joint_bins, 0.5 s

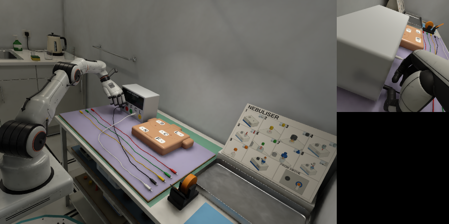R joints -38 56 46 -75 115 104, 719 311 863, 31 -2 -95, -9 -100 -1, 7, tips 25 46 155, 25 88 157, 9 61 104, -14 56 92, -30 55 83. Torso joints 400. Base. Camera -98 -721 1424, 74 54 -39, 64 -75 16

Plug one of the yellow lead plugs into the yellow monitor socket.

120 100 173 137 115 151 12 128 128 128 128 128 128 128 128 128 128 129 129 128 129 129 128 128 128 128
